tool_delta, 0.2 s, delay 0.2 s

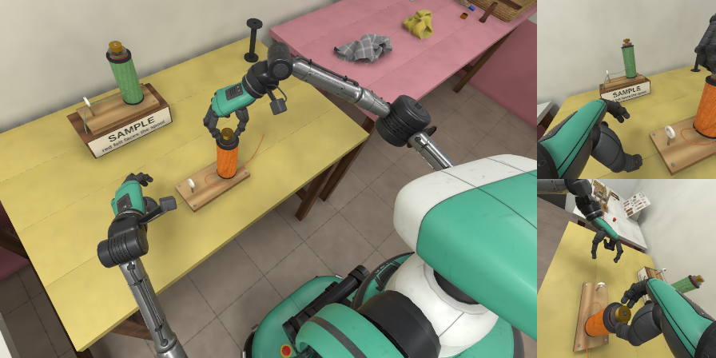R -26 574 478, 0 100 0, -98 0 -19, 34, tips 16 22 124, 24 72 125, 6 71 125, -10 40 66, -22 39 59. L -190 663 336, 26 85 47, 64 21 -74, 67, tips 15 -5 124, 24 -87 125, 6 -87 126, -10 -40 66, -21 -39 60. Base. Camera 777, 12 85 52, 99 -13 0

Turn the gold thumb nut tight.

R512499500500500500501t500500500i500500500m500499500r500500500l500500500 L500500500500500500499t500500500i500500500m500500500r500500499l500500500 B500500500
